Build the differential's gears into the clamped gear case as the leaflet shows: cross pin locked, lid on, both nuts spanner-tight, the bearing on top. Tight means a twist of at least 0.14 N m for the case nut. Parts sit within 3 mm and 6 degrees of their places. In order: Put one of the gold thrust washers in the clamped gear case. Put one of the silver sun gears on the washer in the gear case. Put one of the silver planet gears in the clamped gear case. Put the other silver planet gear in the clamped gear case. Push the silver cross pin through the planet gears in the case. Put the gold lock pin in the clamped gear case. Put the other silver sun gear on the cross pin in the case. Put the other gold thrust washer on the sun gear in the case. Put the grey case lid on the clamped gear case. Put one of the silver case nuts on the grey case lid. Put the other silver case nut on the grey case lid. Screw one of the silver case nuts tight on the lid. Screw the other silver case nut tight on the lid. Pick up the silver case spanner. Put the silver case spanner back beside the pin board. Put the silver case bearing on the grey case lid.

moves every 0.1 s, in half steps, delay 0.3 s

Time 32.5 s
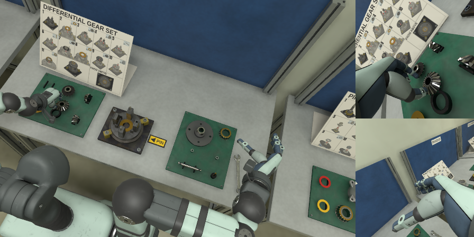C564 R572666317483535592598500518080t513490603i518589604m503590605r489590602e495653273 L405779396503599515453514413015t513480604i513441605m505464562r492466556e342699334

L494500502501538496500
L494498502501536497500
L496498499499536498500
L496498501499538498500
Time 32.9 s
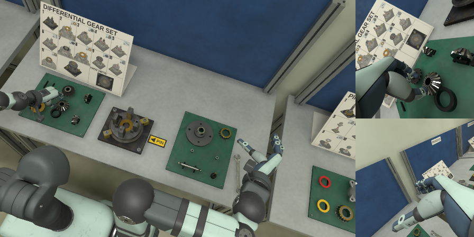C564 R572666317483535592598500518080t513490603i518589604m503590605r489590602e495653273 L405779397509599514431517430015t513480604i513441605m505464562r492466556e336705329

L496498501499538498500
L496498501501538497500
L496500501501536497500
L496500501499536498500
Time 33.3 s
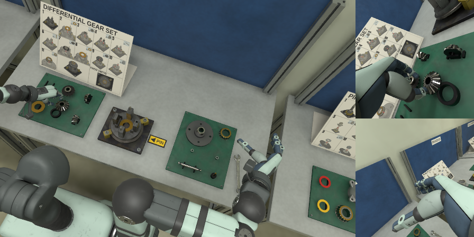C564 R572666317483535592598500518080t513490603i518589604m503590605r489590602e495653273 L404779397513598511416517448015t513480604i513441605m505464562r492466556e337706330

L496498501499536498500
L499498503499536498500
L498500501499536498500
L498500501499530498500
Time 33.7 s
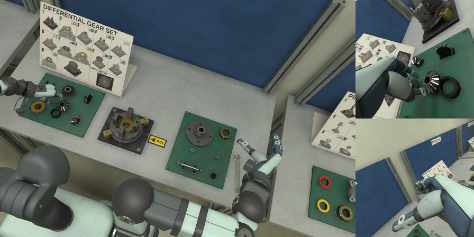C564 R572666317483535592598500518080t513490603i518589604m503590605r489590602e495653273 L403779398517598507406519473015t513480604i513441605m505464562r492466556e341704335

L498498501501520497500
L499498498501510497500
hold
hold
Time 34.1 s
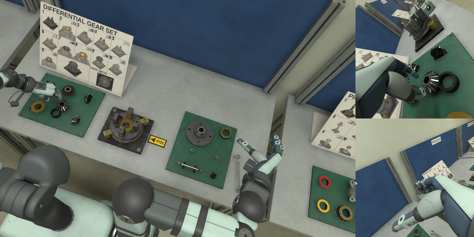C564 R572666318483535592598500518080t513490603i518589604m503590605r489590602e495653273 L402779398520598503402520493015t513480604i513441605m505464562r492466556e345703340

hold
hold
hold
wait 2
L501496497
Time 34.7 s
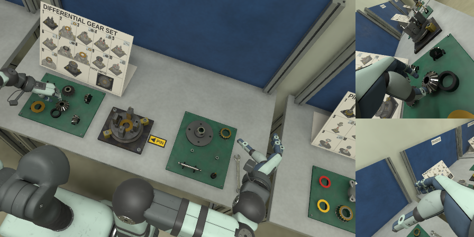C564 R572666317483535592598500518080t513490603i518589604m503590605r489590602e495653273 L402779398521598503402521495015t513480604i513441605m505464562r492466556e346703340

hold
L501498497
hold
L501498497501496502500
L503498497499488503500
L504498494499478503500
L504498494499470503500
